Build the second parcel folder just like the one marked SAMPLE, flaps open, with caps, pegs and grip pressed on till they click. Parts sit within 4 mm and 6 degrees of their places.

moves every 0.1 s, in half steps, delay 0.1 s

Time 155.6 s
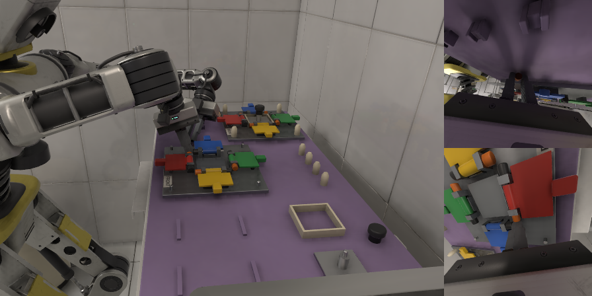C527 R482610459531595504406531488000e472540387 L479613487473570434592500462024e425582541

L502500501502500499500
L502500501512500495500
L501500502523500490500
L501502504537500485500
L500502506548500482500
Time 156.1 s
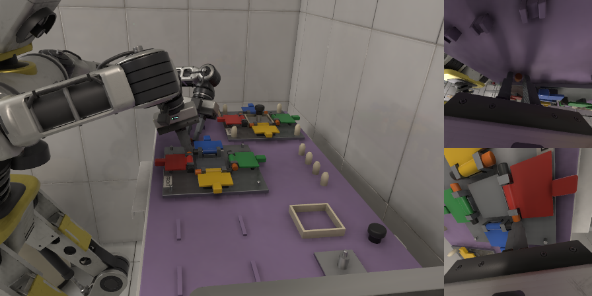C527 R482610459531595504406531488000e472540387 L480614488479582448592500462022e425579541

L502500507553500479500
L504500507553500479500
L502500507549500480500
L503500505542500482500
L503500505530502489500
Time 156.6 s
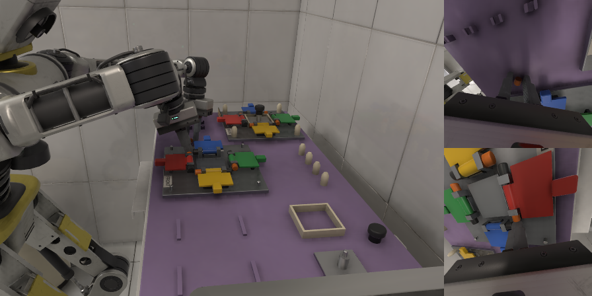C527 R482610459531595504406531488000e472540387 L481614489498600494592500462022e429574540

L501500502519502492500
hold
hold
hold
L501502498499498502500
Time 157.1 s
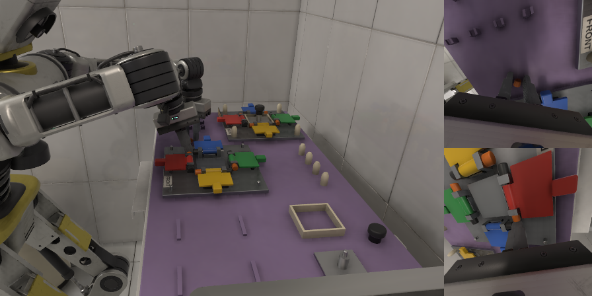C527 R482610459531595504406531488000e472540387 L481614490500600500592500461022e430573540

L502502499
L502502499
L500502500500500500478
hold
L500500500
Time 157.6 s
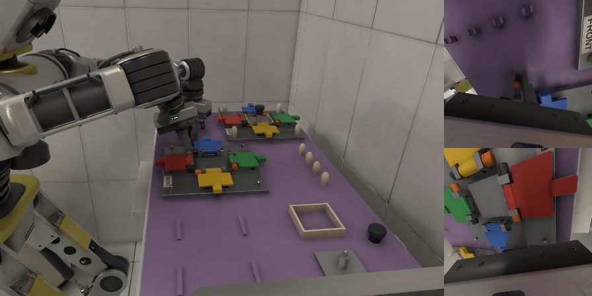C527 R482610459531595504406531488000e472540387 L481614490500600500593500462014e431574539

hold
L500496500
L501478498
L505460495496506499500
L519450484485522496500
L530452473471538492500
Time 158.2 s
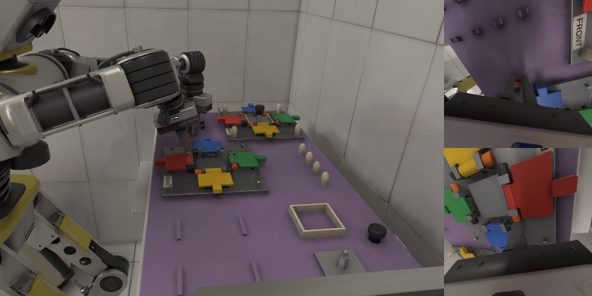C527 R482610459531595504406531488000e472540387 L483607488501600495589497455014e432571539

L543464462464546488500
L551480455462548486500
L554492450464548480500
L557498449463548476500
L557500449464546472500
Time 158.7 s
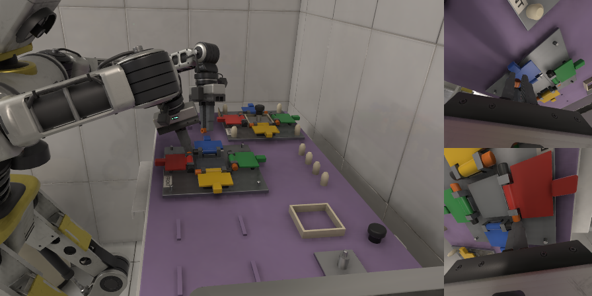C527 R482610459531595504406531488000e472540387 L496601475505591459559465427014e436575534

L556502451464544470500
L554508452465542466500
L549516457467538467500
L535522468476528473500
L522526479485518479500
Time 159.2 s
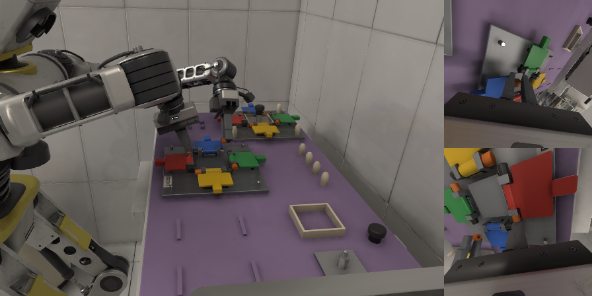C527 R482610459531595504406531488000e472540387 L510604464508573432516432429014e441584527

L511526488491508487500
L505524497
L500514500501502498500
L500504500500502500500
hold
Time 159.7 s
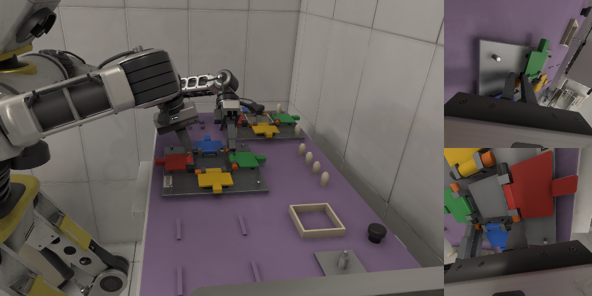C527 R482610459531595504406531488000e472540387 L512609462509569428509428431014e441587526

L500500500
L498500499
L494500500
L491500502501500498500
L490500499
L490500499
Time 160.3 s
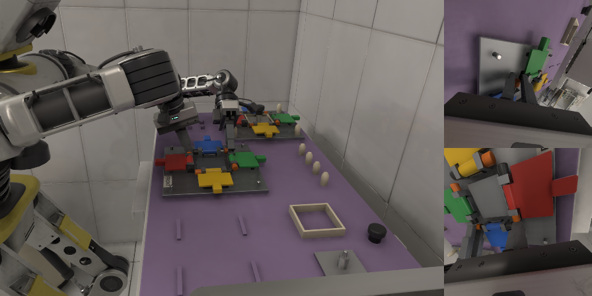C527 R482610459531595504406531488000e472540387 L510609462510569429508428431014e439587527

L492500498
L494500498
hold
hold
hold
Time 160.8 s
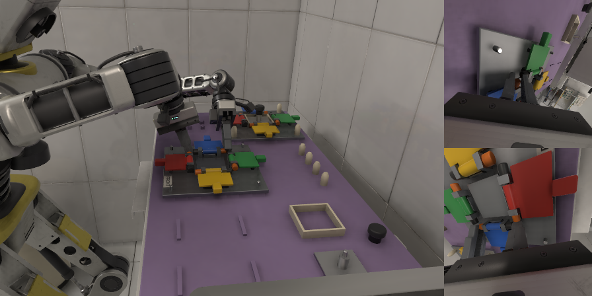C527 R482610459531595504406531488000e472540387 L508609462509569428509428431014e438587528

L500500500500500500510
L500500500500500500505
hold
hold
R500488500499500502500 L499490510
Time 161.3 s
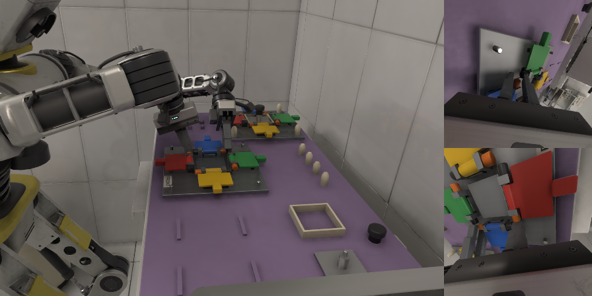C527 R482610459531595504406531488000e472540387 L508609462509569428509428431018e438587528

R502468501499500504500 L500474525502500499500
R514466502497500510500 L522464533508502486500
R536482505496500524500 L559466528519504466500
R550496507496500532540 L591476522529506452523
R550502507496500532540 L609490518537506446500
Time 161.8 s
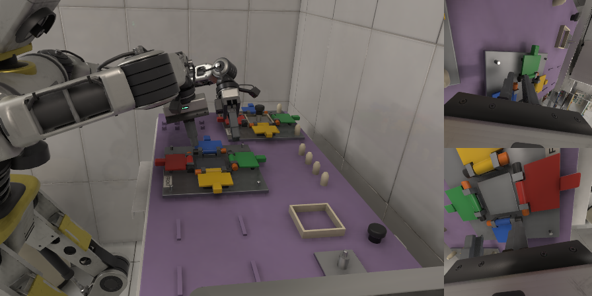C527 R489604460515599502402515488013e473542388 L520601469524574438491438422027e442581527

R540502504497500526540 L617498520539508444500
R530500504497500518540 L619502521541508445500
R518500503500500508540 L611508517543506447500
R506502502499500502526 L601516516542506451500
R501500498500500500500 L579522513535506460500
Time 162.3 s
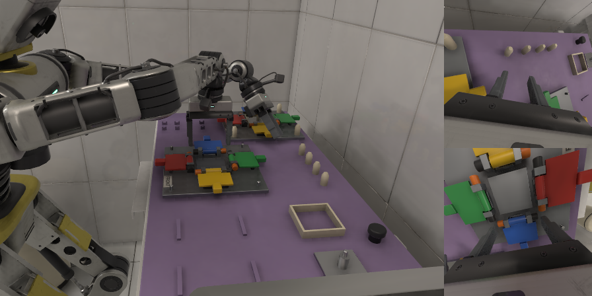C527 R495604461500600500401500487105e472547393 L553603474561572466463488408042e452577516

R500500500e498492499 L551524509524502471500
L528518505515500483500
L510510501
hold
hold
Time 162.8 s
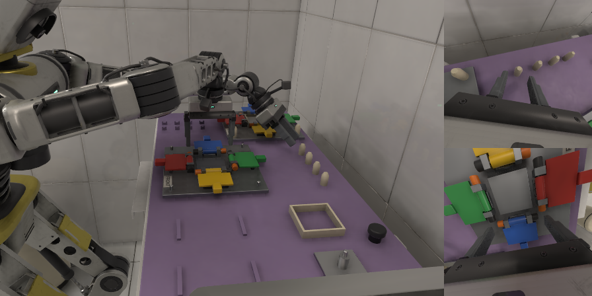C527 R496604461500600500401500487105e472546393 L558606475568568472462500408042e453578512

hold
R500512500
R500524500
R500526500
R500522500
R500512500
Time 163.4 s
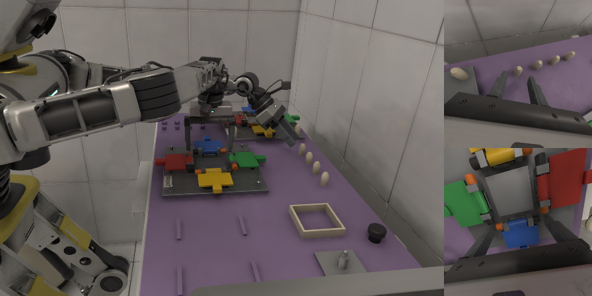C527 R496609461500600500401500487105e473549393 L558606475568568472462500408042e453578512

R500504500500500500467
hold
R500502500
hold
hold
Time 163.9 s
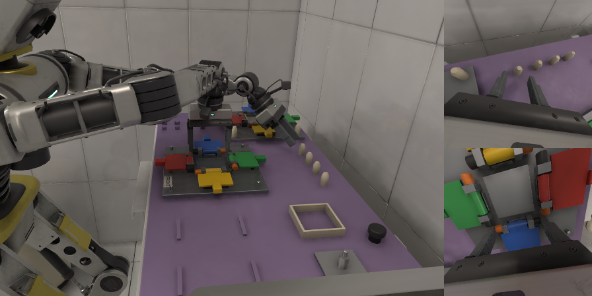C527 R495610461500600500401500487089e473549393 L558606475568568472462500408042e453578512

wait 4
R502502501500500500511 L516514494500500500489
L530526487
L530526487
R500498500 L521518491
R498478499 L510510494
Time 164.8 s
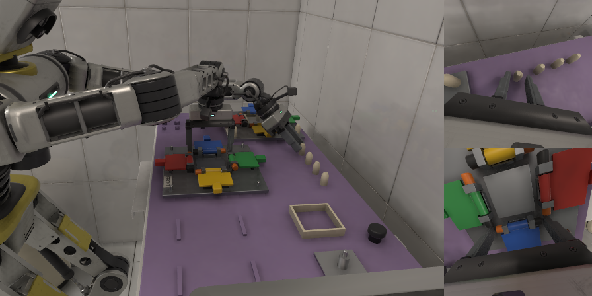C527 R496610461500600500401500487100e473550393 L563611473567568472462500408031e457578504

R504458493500496500500 L502504499500500500469
R522450473501480498500
R541454453501464496460
R555470434500454494460e510482445
R563486424500450494461e511490441 L500498500
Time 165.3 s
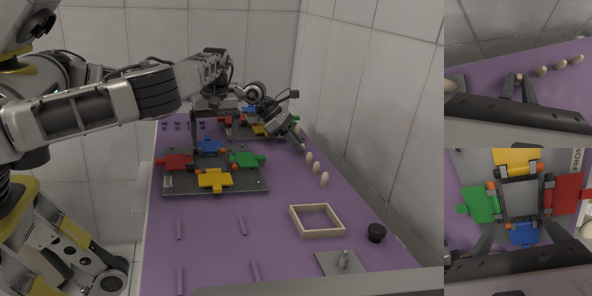C527 R504599451503600501407503464060e474544384 L564611472568568472462500408016e457578504

R564496420497450495500e509500440 L499478498500502500500
R566500420497450495500e508504446 L494458492501506502500
R564500422498450493500 L476460465505520505500
R566500420498450493500 L456476431508536508500
R566500420495450495500 L444488413508548510500
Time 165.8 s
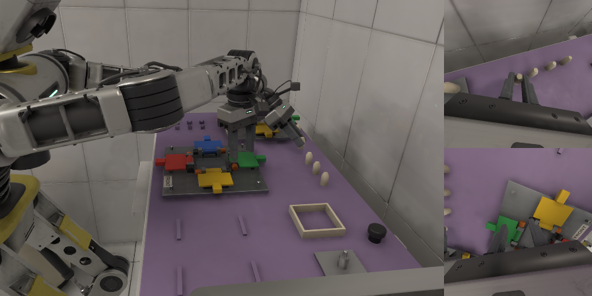C527 R520598431508600501431506428043e476546369 L560604467562571467452501412016e457575504

R566500420495450495500 L438492405506556510500
R564500422496450493500 L437492403502556507500
R564502422496450493500e499502473 L435494402498556506500
R566502422494448492500 L434496404495556503500
R566506422494448492500 L436494407490556499500
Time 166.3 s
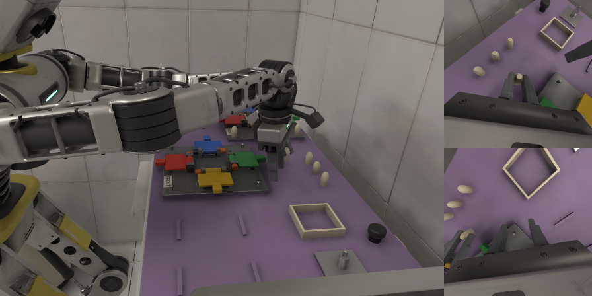C527 R538598409513599502472505404043e476548361 L543602441534575444415499448016e459575498

R558520428493452494500 L441494410488552497500
R551528439493456494500 L447498420487546495500
R535528460495466495500 L463504445491532496500
R518522478497480495500 L481510470494516498500
R509512490497490497500 L493510488496506499500
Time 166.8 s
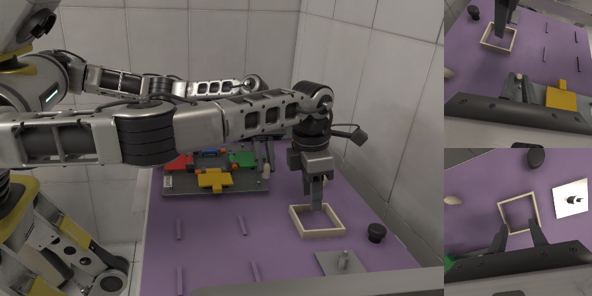C527 R551605393517598503511501401043e477553360 L529603420510568428401500486016e460578491

L497504497
R499500502500500500500
hold
hold
R499500502 L496502509
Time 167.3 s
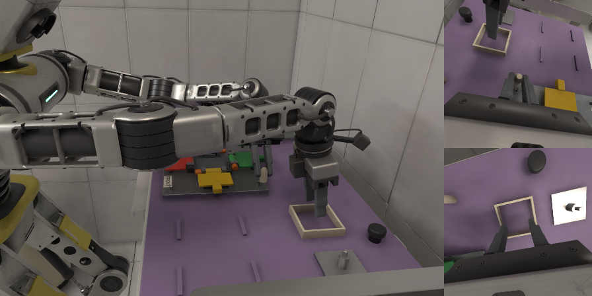C527 R552605392517598502513500401043e477553361 L529603420510568427401500487016e460579491

L491504518502500501500
L491504518
L493504513
L496508507
L499514504
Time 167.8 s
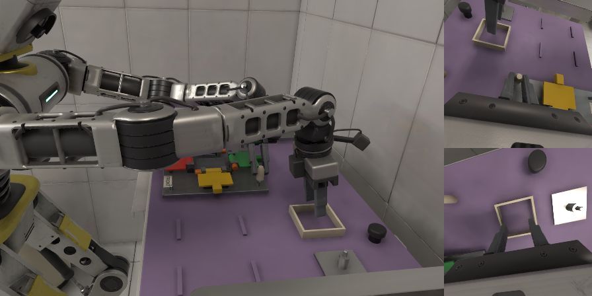C527 R552605393517598502513500401043e477553361 L527604423509568428401500487016e459581495

L500516500
L500514500
L500510500
hold
hold
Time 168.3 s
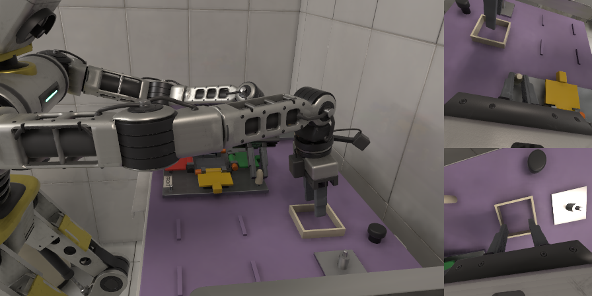C527 R552605393517598502513500401043e477553361 L527607423510568427401500487016e458582495

L497520503501500502500
L495534505503500505500
L494544509504500507500
L491552510508500510500
L491548510
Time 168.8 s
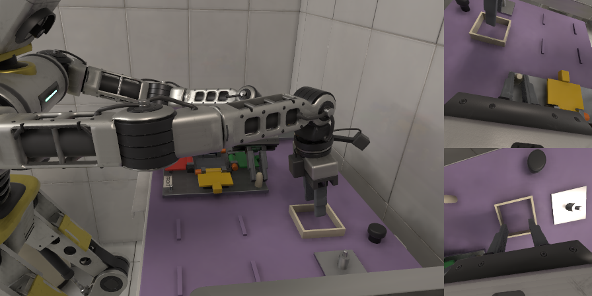C527 R551605393518598502513500401043e477553361 L527609423510567426401499487016e458583495

hold
L489550510
hold
hold
R506522502 L495524505507502504500
R509542504 L499504502506502502500
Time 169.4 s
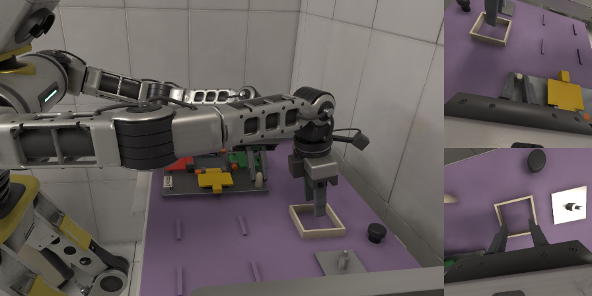C527 R552607393518598502513500401043e477554361 L527609423510567426401500486016e458584496

R509542504 L500500500506502502500
R506528502 L499498502504502501514
R504516501
L500498500500500500500
R500500500
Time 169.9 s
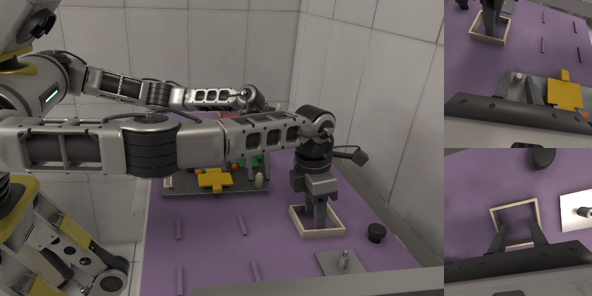C527 R553614393517598502513500401043e477558364 L527608423509568428401499488030e458582495

R499500498500502500519
hold
R500500500500500500500
hold
L499498502
L500480515
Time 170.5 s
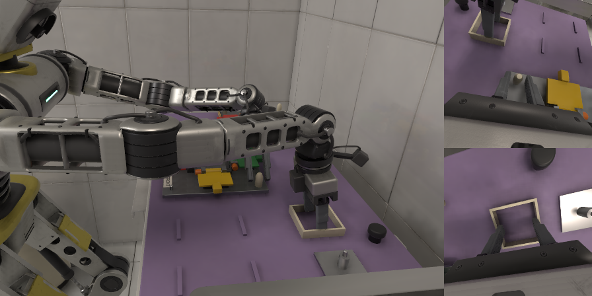C527 R553614393517598502512500401059e477558363 L527608424509568428401499488030e458582495

R500496500 L503462530502494501500
R499478502 L523454545508478502500
R495456505 L546456560513460505511
R480438520e495460486 L566472573513444505500
R461434537e492454477 L580490583512434503500
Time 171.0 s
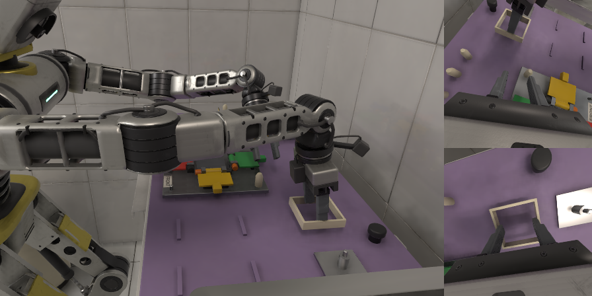C527 R551605395518598502512500401059e477553362 L536598437526574438408498460041e458575501

R442452555e491464473 L585500584507430498500
R429478564e493478478 L584506582502428494500
R424494571e495486486 L576522574496432491500
R423498573e498488499 L562536562493440488500
R423500575e499488510 L541540542493456488500
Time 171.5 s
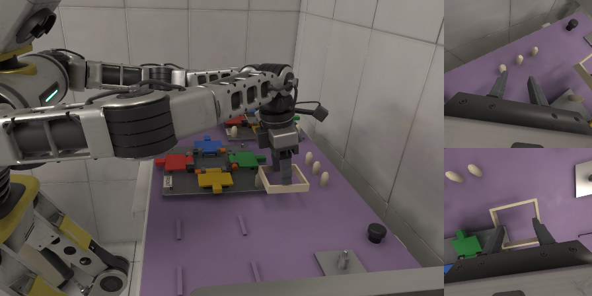C527 R530598415518598502512500401059e475546357 L558603459563571468454501411041e458574504

R423500575e500490516 L523532523494474492500
R423500573e502490525 L510516509497488495500
R425502571e500490531
R423502573e501490537
R425502573e500492546
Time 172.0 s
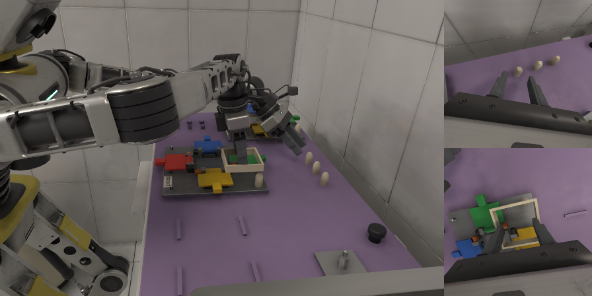C527 R511599433518598502512500401059e476543365 L560606461568568472461501408041e457576505

R431508567e500496548
R439518559
R459524539
R480524520 L500500500
R492516506
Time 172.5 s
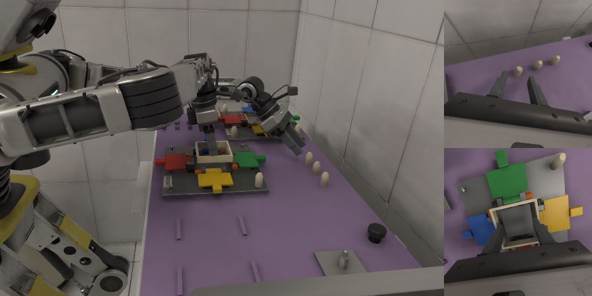C527 R498603446518598502512500401059e476544374 L560606461568568472461501408041e457576505

R498506501
hold
hold
hold
R499510498 L514514493500500500489
R499522498 L528528487
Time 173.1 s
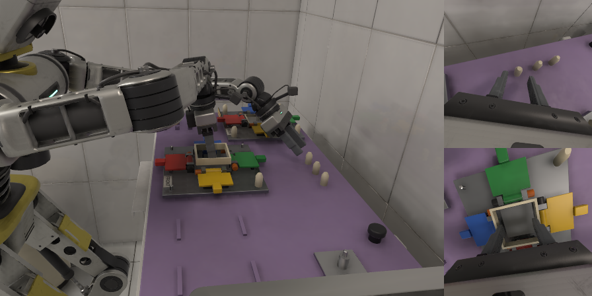C527 R497605447517598502512500401059e476545374 L561607461568568472461500408030e458577503

R501526498 L528528487498500501500
R500522500 L520518493
R498518501 L509508496
R500514500
R500508500
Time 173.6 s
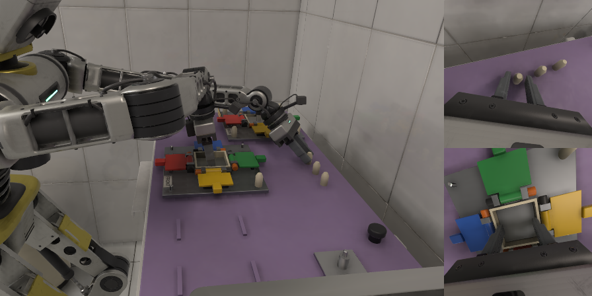C527 R497610446517598502512500401059e476548374 L566612459567568471461499408030e460576495

hold
R500500500
hold
R500500500500500500490
R500500500500500500490
R500500500500500500497
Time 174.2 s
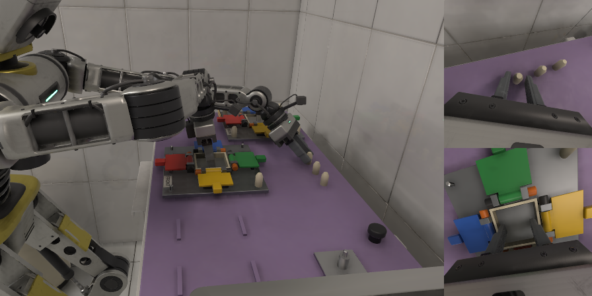C527 R497611446517598502512500401049e477548374 L566612459567568471461499408030e460576495

hold
L500500500500500500469
hold
hold
hold
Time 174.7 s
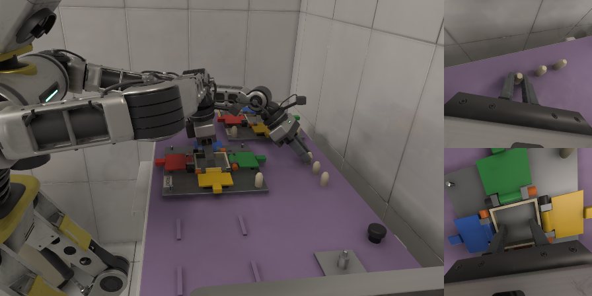C527 R497611446517598502512500401046e477548374 L566612459567568471461499408016e460576495

R500496500
R502478499
R510458494499500498500 L500496500
R534456472496506491500e495470486 L499476502502498501500
R561468450494514484512e494470474 L493458504501494502500
R574482439494516482500 L467462514500478508500
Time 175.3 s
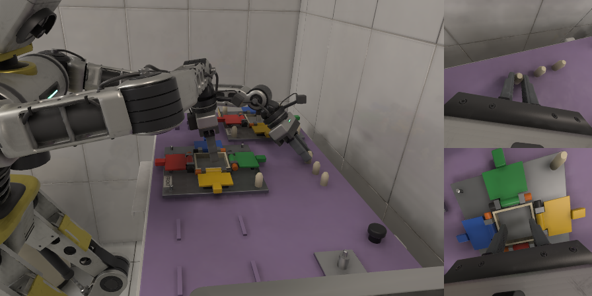C527 R504602440524597499507497400046e476543371 L565607459567569473463500407016e460574497

R576494437493514480500 L440476530501460513500e482500559
R581500436493516478500 L421488541503446513500e478506558
R586500432493516478500 L409494547503436511500
R589498428494516476500 L402496549504430507500
R587500430496516474500 L402494549504428501500
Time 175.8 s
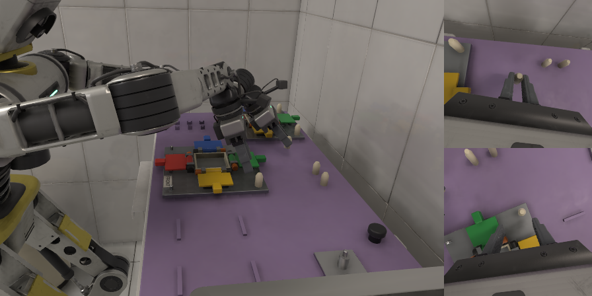C527 R528601422542590488491491401058e475542363 L543603470565575509514500401016e454575511

R587500430496516474500 L407494548506432493500
R587500430496516474500e500506484 L412496543507436487500e492496516
R587500430496516474500e499506487 L431502534505452489500e496482514
R587498430496514474500 L460510520504472493500e500480508
R587500430498514475500 L481512509502486499500e501486502
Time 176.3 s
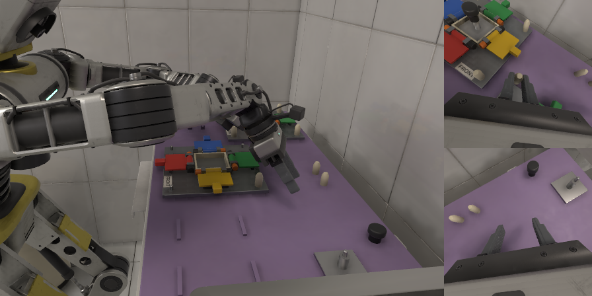C527 R549601404558578478475492403058e475545358 L524602479559569541557499418016e452573516

R587500430499512473500
R581508434499512473500
R575518441500512475500 L500500500500500500500
R557522457501508480500
R534520472500504485500
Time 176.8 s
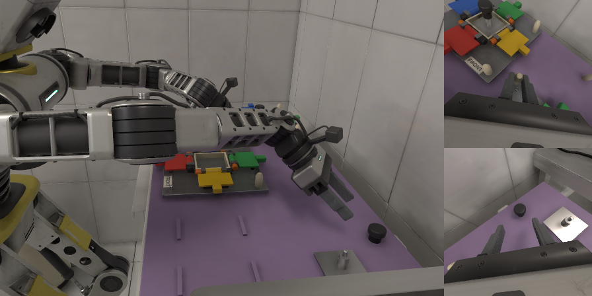C527 R572604385573561470462499407058e477553359 L523603480558568544561500421016e452572516

R516512488
R504504499501500498500
hold
R499502502
hold
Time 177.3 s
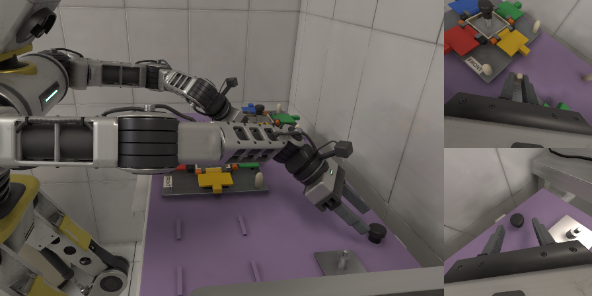C527 R575606383575559469462500408058e477555359 L523603480558568544561500421016e452572516

L497502495
L491504485e503494497
L489504480e506488493
L490502483e506488493
L495506488e502490499
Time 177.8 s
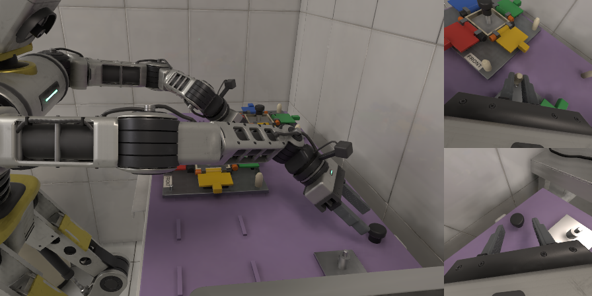C527 R575606383575559469462500408058e477555359 L521604477558568544561500421016e453570515

L499512496e502492499
L500514500e499496502
L500514500e499496502
Le499496502
L500506500500500500500
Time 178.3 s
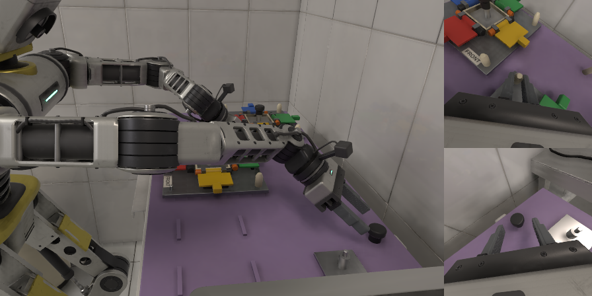C527 R574606383575559469462500408058e477555359 L520607476558568544561500421016e454569515

hold
hold
L496520501501500504500e499494502
L491534502500500506500e502486499
L489542503502500509500
L484552504501500513500
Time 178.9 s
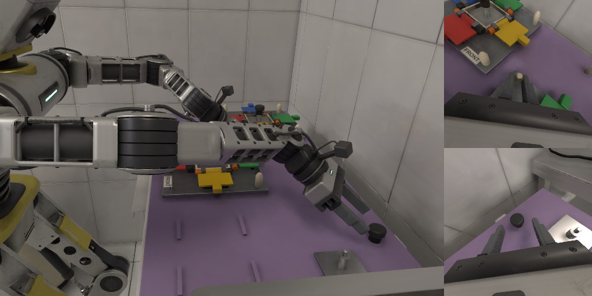C527 R574606383575559469462500408058e477555359 L520608476559567545561500420016e454566515

L484550504
hold
hold
R513510499500500500488 L491522502497500510500
R524520494 L498502501497500505500
